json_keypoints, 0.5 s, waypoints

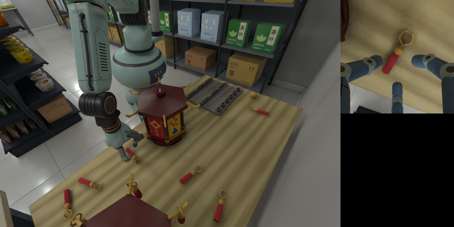R 281 -444 48, 1 6 -100, -19 -98 -6, 51, tips 0 -33 146, 29 17 147, -29 17 147. Base. Camera 649 -595 562, -47 55 -69, 81 58 -8
{"arm": {"points": [279.9, -450.9, 168.1, 287.8, -409.1, 50.5, 274.5, -478.4, 46.2], "thumb": [0.0, -33.4, 146.1], "index": [28.7, 16.8, 146.8], "middle": [-28.8, 16.8, 146.6]}, "base": [0.0, 0.0, 0.000]}

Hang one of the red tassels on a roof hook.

{"arm": {"points": [271.9, -447.4, 155.3, 278.0, -411.0, 37.1, 266.6, -470.9, 33.8], "thumb": [0.0, -29.4, 147.1], "index": [23.7, 13.7, 146.8], "middle": [-24.8, 13.8, 146.6]}, "base": [0.2, 0.0, 0.000]}
